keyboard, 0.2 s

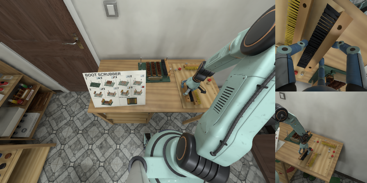R 393 651 360, 0 100 1, -100 0 2, 66, tips 0 -48 147, 33 20 146, -31 19 146. Base. Head 0 62. Camera 741, 0 88 47, 100 0 0

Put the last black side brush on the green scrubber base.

> a27 r30 w23 x15
